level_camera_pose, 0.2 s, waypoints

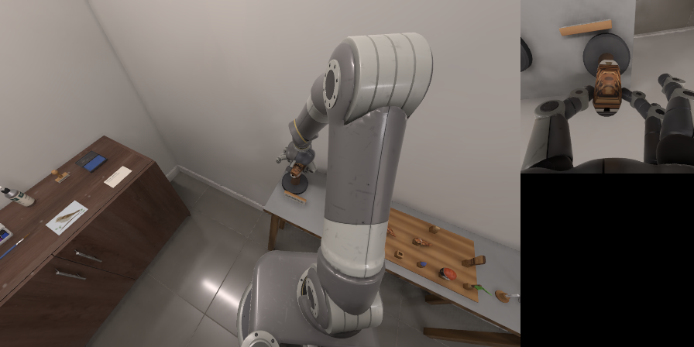R 177 722 551, 13 97 21, -79 -3 62, 40, tips 0 -33 175, 30 94 176, 0 31 178, -30 95 176. Base. Camera 1719, 0 82 58, 100 0 0
R544680388513597521421497562040t500500500i500500500m500500500r500500500 B500500500

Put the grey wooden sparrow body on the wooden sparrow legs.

R544682388513597521421497561026t500513496m500479494
